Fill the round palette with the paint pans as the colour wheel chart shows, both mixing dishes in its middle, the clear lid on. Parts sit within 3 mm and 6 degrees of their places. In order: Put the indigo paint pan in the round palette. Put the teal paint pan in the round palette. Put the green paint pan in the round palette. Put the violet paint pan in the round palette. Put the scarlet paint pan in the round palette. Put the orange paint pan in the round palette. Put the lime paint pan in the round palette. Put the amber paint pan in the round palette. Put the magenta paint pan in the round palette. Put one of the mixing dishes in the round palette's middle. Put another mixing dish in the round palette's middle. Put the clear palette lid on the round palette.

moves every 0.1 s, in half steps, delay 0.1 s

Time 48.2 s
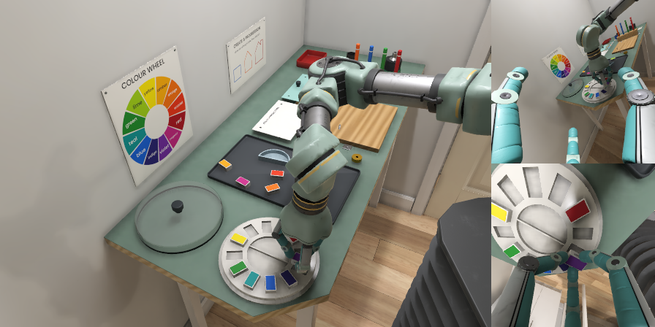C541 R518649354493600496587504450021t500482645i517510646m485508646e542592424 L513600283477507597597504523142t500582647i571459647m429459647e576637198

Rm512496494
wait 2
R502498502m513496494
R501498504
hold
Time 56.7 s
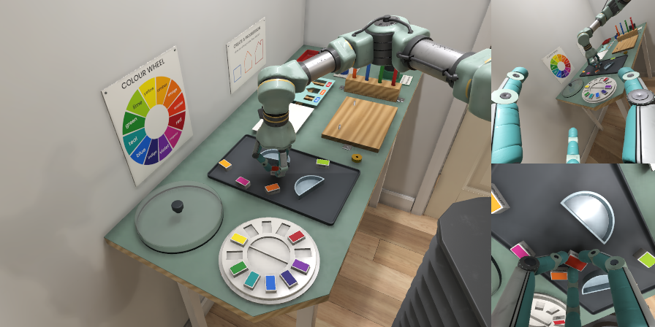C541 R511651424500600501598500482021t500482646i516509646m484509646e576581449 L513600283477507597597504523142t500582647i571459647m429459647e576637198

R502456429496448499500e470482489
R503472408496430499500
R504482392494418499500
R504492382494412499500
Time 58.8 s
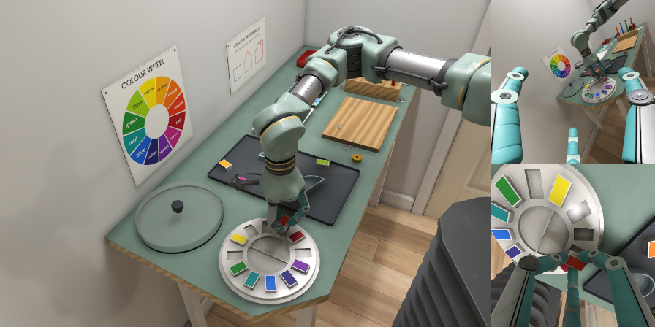C541 R512649378504600492550505587021t500483645i516509646m484509646e554581437 L513600283477507597597504523142t500582647i571459647m429459647e576637198

hold
R502498502
Rt500505498m511496495
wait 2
R502506502495496497500
R500516502491494493500
R499520504486494490500
R497518505484496491500
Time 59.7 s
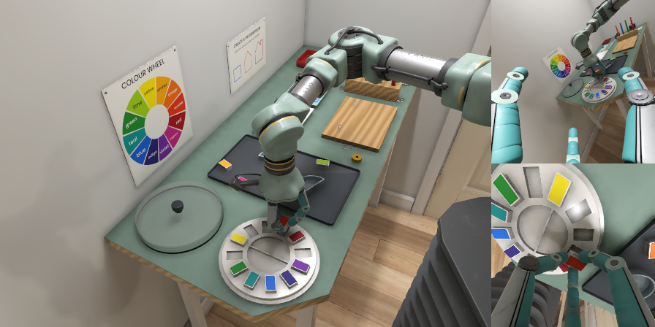C541 R512650378505599490549506587021t500483645i516509646m484509646e554582437 L513600283477507597597504523142t500582647i571459647m429459647e576637198

R499514504486498492500
R501510504
R501504506496500499500
R501502508500500502500
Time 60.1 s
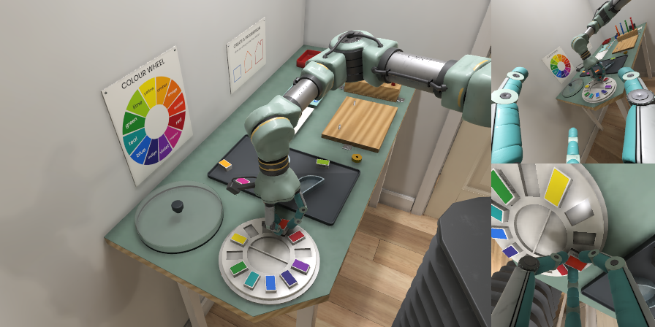C541 R512653378510598483547510587021t500483645i516509646m484509646e555584437 L513600283477507597597504523142t500582647i571459647m429459647e576637198

R503502504511500506500
R506504497524500512500
R507506493531500515500
R507506491531500515500
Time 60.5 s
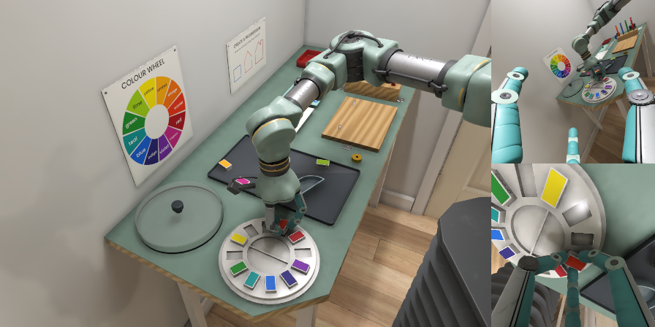C541 R512654379508599487547508588021t500482646i516509646m483509646e555584437 L513600283477507597597504523142t500582647i571459647m429459647e576637198

R505504493522500510500
hold
R502498498507500503500t500505498m512498495
hold
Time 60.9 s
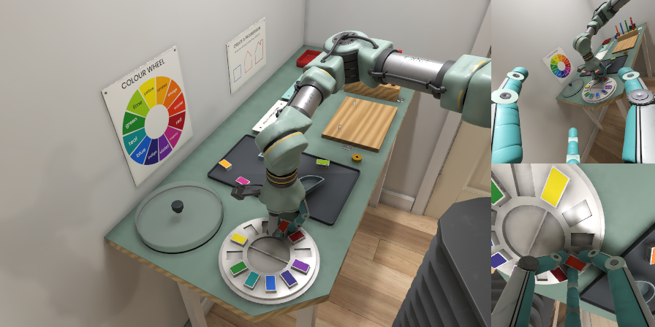C541 R512655378502600500547499588021t500482646i516509646m484509646e551583434 L513600283477507597597504523142t500582647i571459647m429459647e576637198

hold
R502498500
Rt500504498i492497496m509498496
Rt500501500i497499499m503499499
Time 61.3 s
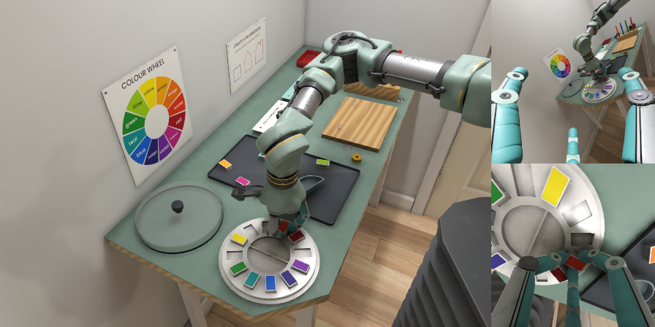C541 R512655378501600502547498588021t500482646i516509646m484509646e551583434 L513600283477507597597504523142t500582647i571459647m429459647e576637198

R502496500t500499500i501500500m499500500
R502494500t500498500i502501500m498501500
R502490500t500497500i502502500m498502500
R502478500
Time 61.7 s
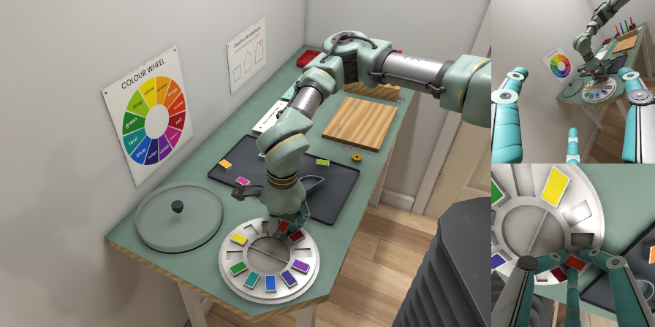C541 R512655378501600502547498588025t500480646i518510646m482510646e551583434 L513600283477507597597504523142t500582647i571459647m429459647e576637198

R502464502500502500500t500496500i503502500m497502500
R500454514500510500500t500496500i504502500m496502500
R499452531500520500500t500496500
R493456556500536500500
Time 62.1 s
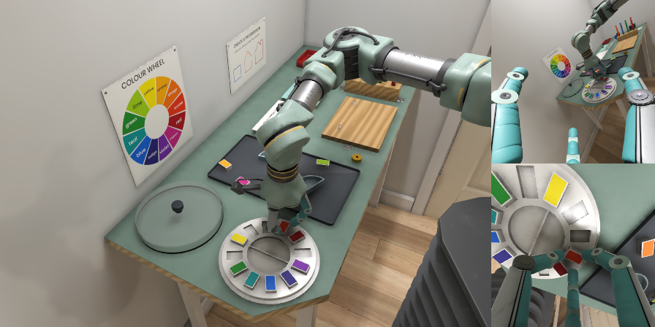C541 R512650379501600501549498587033t500476646i521512646m479512646e551581435 L513600283477507597597504523142t500582647i571459647m429459647e576637198

R491466581500552500500
R488476608500568502500m499501500
R485486624498578502500
R487494624498580502500
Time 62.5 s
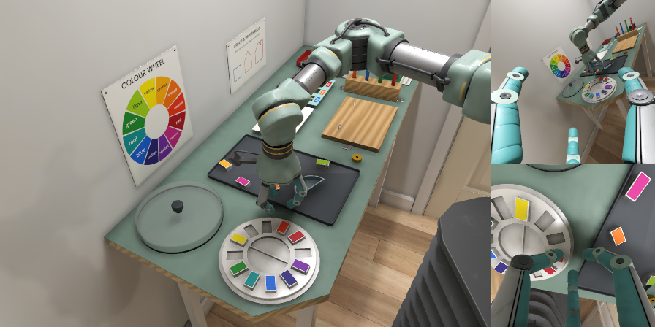C541 R510645391501600501571499571036t500474646i522513646m477513646e557578439 L513600283477507597597504523142t500582647i571459647m429459647e576637198

R487498614498574502500
R491500589500558502500
R493502566500542500500
R497502539502524500500
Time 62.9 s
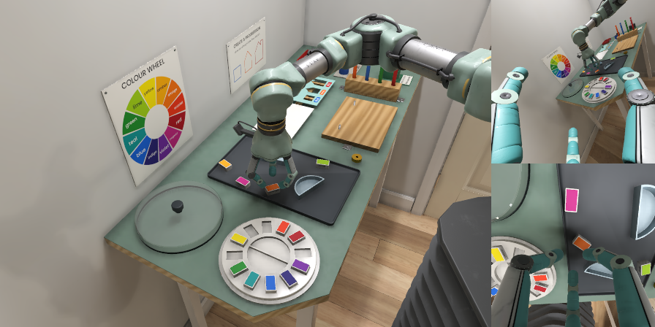C541 R508645408500600500592500540037t500474646i522513646m477513646e566578445 L513600283477507597597504523142t500582647i571459647m429459647e576637198

R499504518
hold
R502502500500502502500
hold
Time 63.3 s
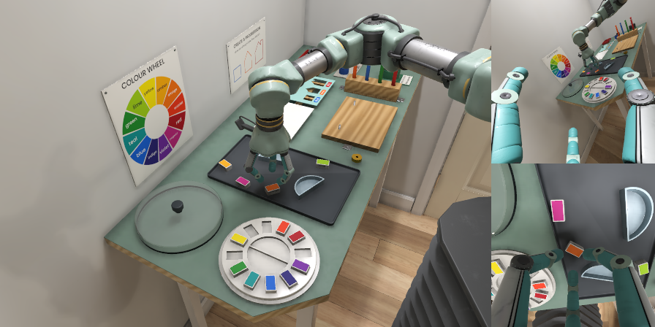C541 R507646411501600500594499533037t500474646i522513646m477513646e568579446 L513600283477507597597504523142t500582647i571459647m429459647e576637198

R502498500
R502498500500500500500
hold
R502500500
R500514498
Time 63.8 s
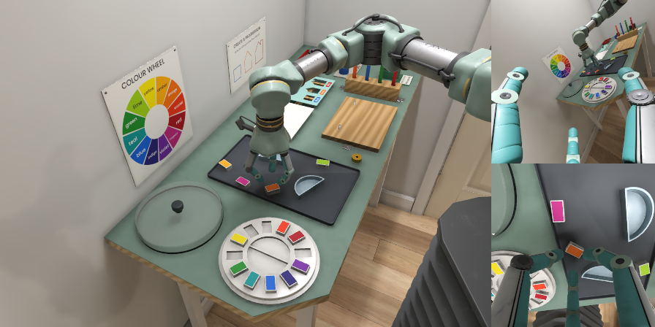C541 R507646411500600500595500532037t500474646i522513646m477513646e568579446 L513600283477507597597504523142t500582647i571459647m429459647e576637198

R500530498
R500544498
R502550500t500503500i497498500m503499500e489512494
R502540500t500509500i492496500m509495500e493514495
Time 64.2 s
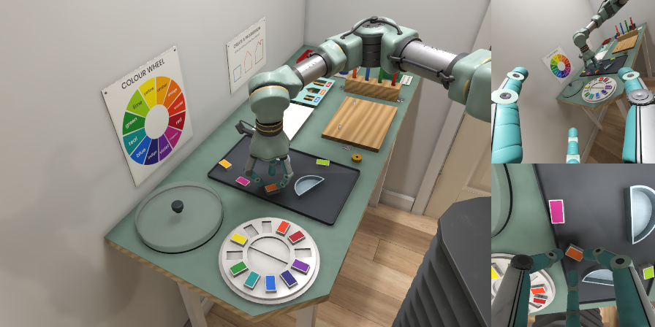C541 R507650411501600500595500533037t500474646i522513646m477513646e568581445 L513600283477507597597504523142t500582647i571459647m429459647e576637198

R502528500t500502500i496498499m504498499e495508497
Rt500501500i498499500m501499500
Rt500502500i499499500m501499500
Rt500504499i496498499m504497499
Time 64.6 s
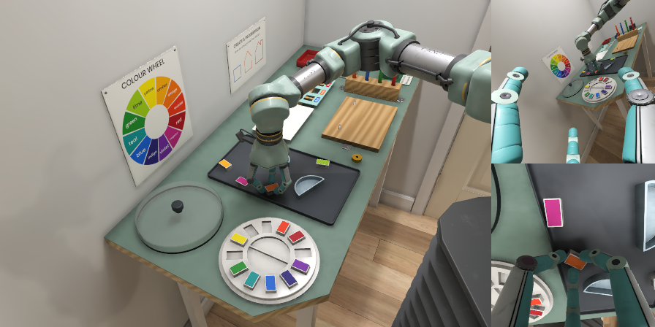C541 R507656411500600500595500533026t500478646i518510646m482511646e567582445 L513600283477507597597504523142t500582647i571459647m429459647e576637198

Rt500507498i492495497m509495497
Rt500507497i490494495m511494495
hold
hold
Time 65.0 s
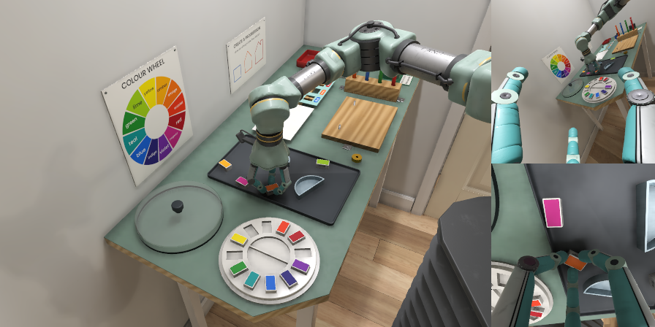C541 R507656411500600500595500533021t500482646i516508646m483509646e567582445 L513600283477507597597504523142t500582647i571459647m429459647e576637198

R502478498i490496496
R502460498500498500500
R501444492500490500500
R501442482500480500500
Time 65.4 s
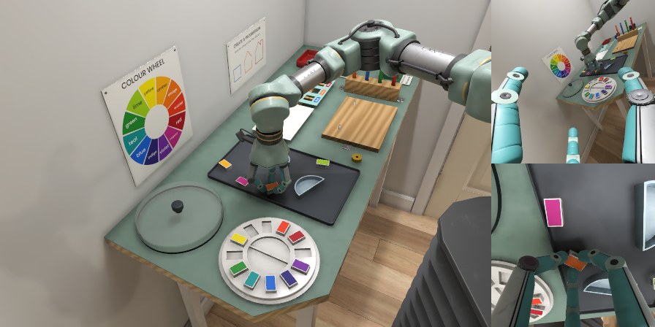C541 R507654411500600500595500533021t500482645i516508646m484509646e567581445 L513600283477507597597504523142t500582647i571459647m429459647e576637198

R498448466500464498500
R496458452498448498500
R494472438495432497500
R493484426495418497500
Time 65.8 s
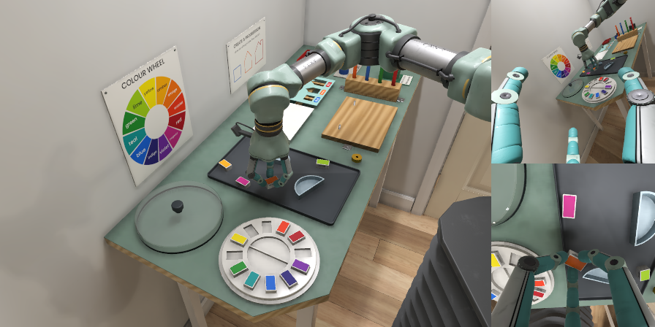C541 R506646407501600499586499550021t500482645i516508646m483509646e564578444 L513600283477507597597504523142t500582647i571459647m429459647e576637198

R492492420493412497500
R492496418493408497500
R492496418493408497500
R492496418491408497500
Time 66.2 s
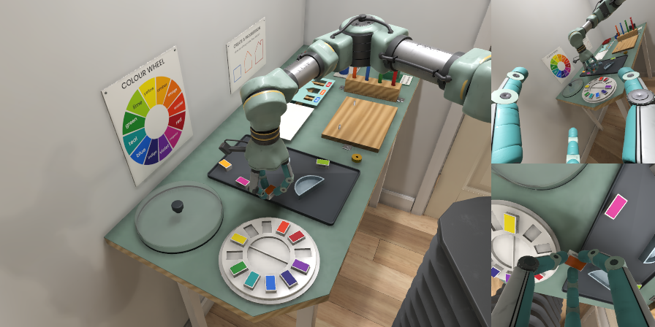C541 R505645396503600498560500580021t500482645i516508646m483509646e559577440 L513600283477507597597504523142t500582647i571459647m429459647e576637198

R493500424492416499500
R494504432492426499500
R495506448494442501500
R498508462494456501500
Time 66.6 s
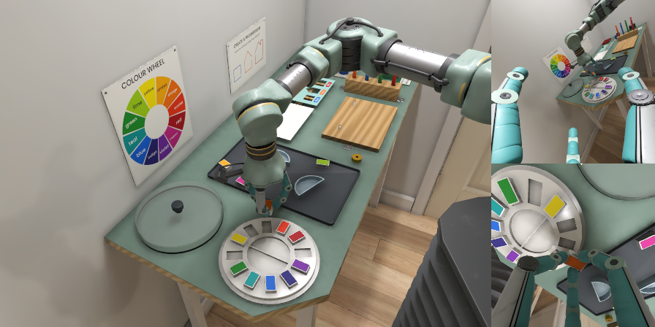C541 R504645384506600496519503598021t500482645i516508646m483509646e551576435 L513600283477507597597504523142t500582647i571459647m429459647e576637198

R500514478
R502518487498486500500
R501516496
R502512498
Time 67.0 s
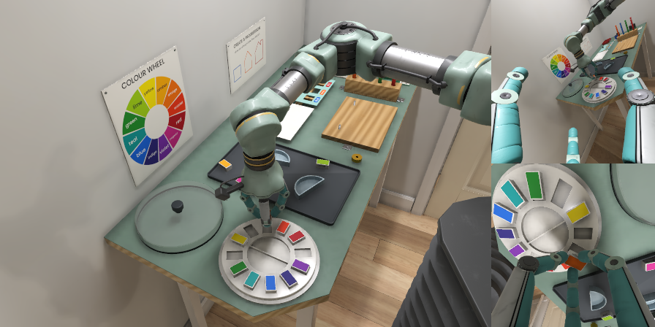C541 R503648379507600495499505600021t500482645i516508646m483509646e548578432 L513600283477507597597504523142t500582647i571459647m429459647e576637198

R502506500
hold
hold
hold
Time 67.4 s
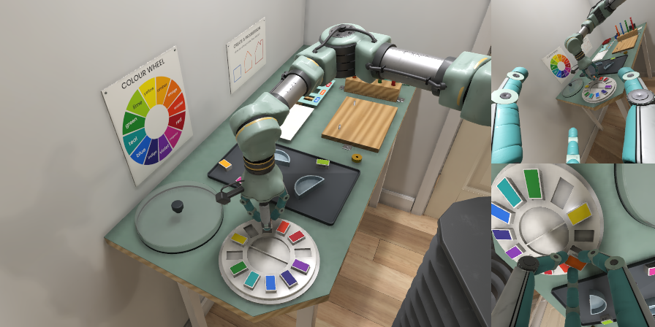C541 R503649379507600495499505600021t500482645i516508646m483509646e548578432 L513600283477507597597504523142t500582647i571459647m429459647e576637198

R501508504497502494500
R501516506494502487500
R499520506493502483500
R499518506491500481500
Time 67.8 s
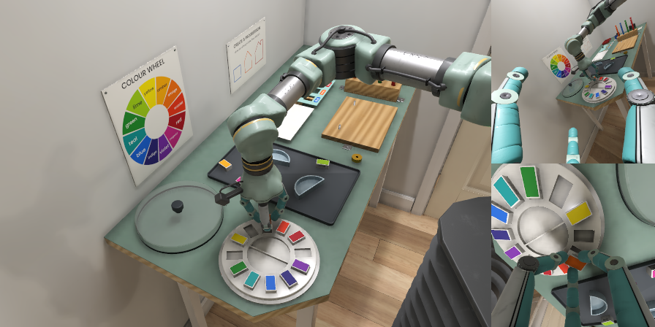C541 R503651380510599493500507600021t500482645i516508646m483509646e548579432 L513600283477507597597504523142t500582647i571459647m429459647e576637198

R499514504494500487500
R498508502
R498504502
R499502504500500502500
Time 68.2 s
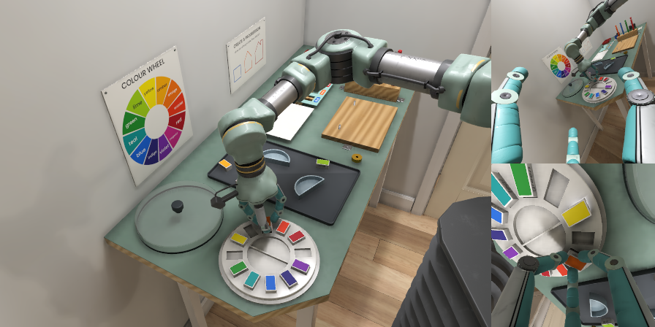C541 R503653381517598490500510599021t500482645i516508646m483509646e546580431 L513600283477507597597504523142t500582647i571459647m429459647e576637198

R501502504508500511500
R504504499516500522500
R509506494519500527500
R511506494519500529500
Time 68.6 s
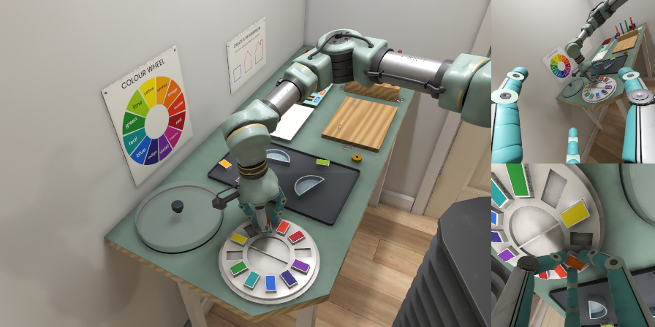C541 R503654381509599495500505600021t500482646i516508646m483508646e547580431 L513600282477507597597504523142t500582647i571459647m429459647e576637198

Ri490497496m510497496
R506500497508500513500
hold
hold
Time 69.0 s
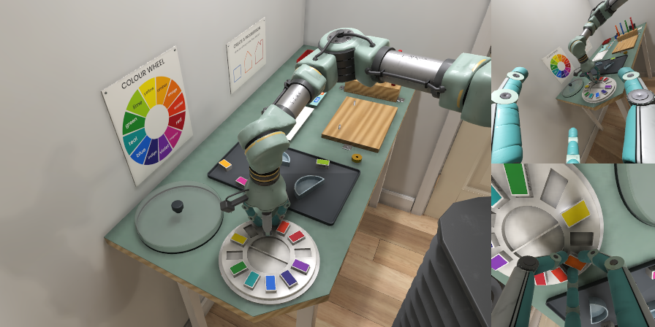C541 R503655380501600501500499600021t500482645i516508646m483509646e548580432 L513600283477507597597504523142t500582647i571459647m429459647e576637198

hold
hold
Rt500504499i493498497m507497497
R502496500t500501499i497499499m503499499
R502494500t500499500i501500500m499500500
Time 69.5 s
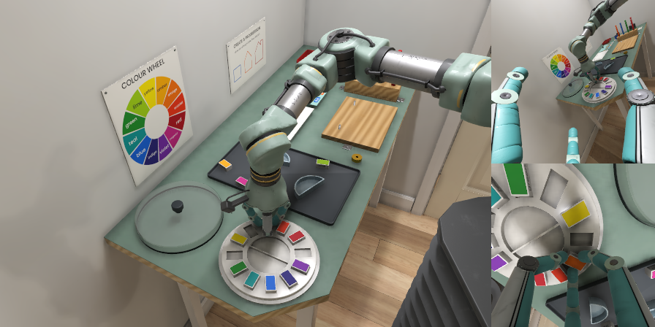C541 R503655380500600502499498600021t500482646i516508646m483509646e548580432 L513600283477507597597504523142t500582647i571459647m429459647e576637198

R502490500t500498500i502501500m498501500
R502478500t500497500i502501500m498501500
R504464501t500500499i499500500m501500500
R512454510500492500500t500496500i504503500m497502500
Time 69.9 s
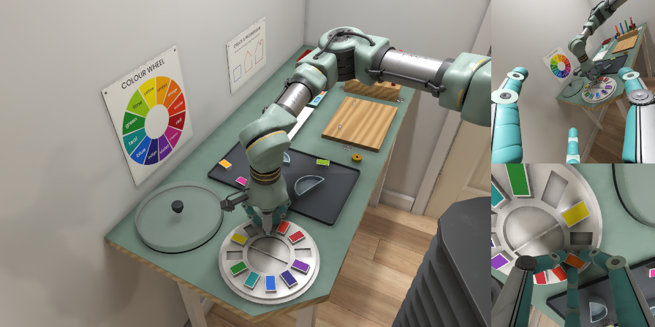C541 R503654380500600502499498600026t500479646i518509646m481510646e548580432 L513600283477507597597504523142t500582647i571459647m429459647e576637198

R522452525500484500500t500496501m496503500
R538458546500468500500t500495501i505503500
R554466566500454498500t500497501
R570478588500440498500
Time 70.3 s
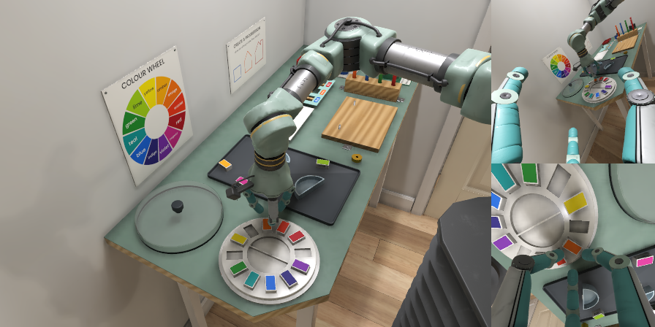C541 R507647384500600502490498599035t500475646i522512646m478512646e551576435 L513600283477507597597504523142t500582647i571459647m429459647e576637198

R580486600500430498500i501501500
R588494609498424498500
R590496612498422498500
R592498614498420498500
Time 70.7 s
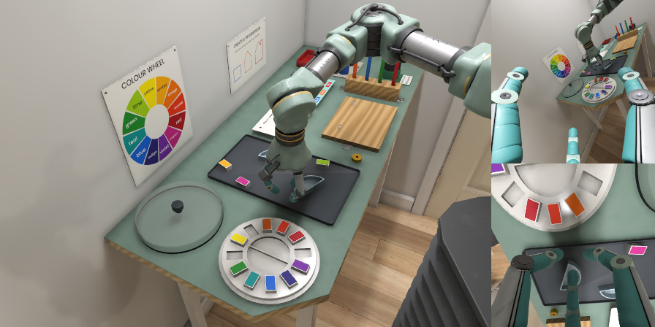C541 R518645400500600501455499589037t500474647i523513646m477513646e566573445 L513600283477507597597504523142t500582647i571459647m429459647e576637198

R592498614500418500500
R592498614500418500500
R592498612500420500500
R585498603500426500500
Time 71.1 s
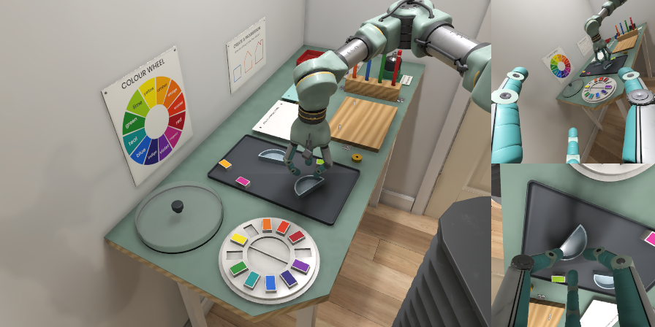C541 R532645417500600500422500563037t500474647i523513646m477513646e588574453 L513600283477507597597504523142t500582647i571459647m429459647e576637198

R576498590500434498500
R558498569500448500500
R543500549502462500500e557514498
R527504530502476500500
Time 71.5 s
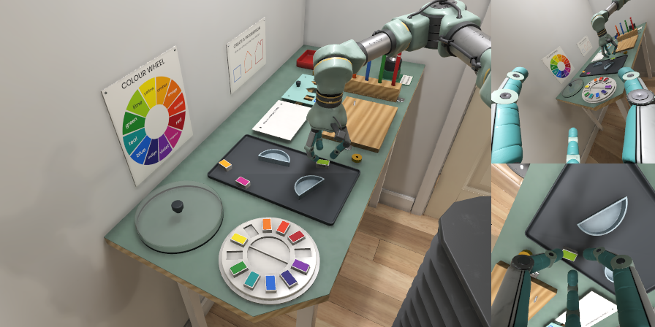C541 R543645431500600499406500534037t500474647i523513646m477513646e607576455 L513600283477507597597504523142t500582647i571459647m429459647e576637198

R515506514
hold
hold
R502498500
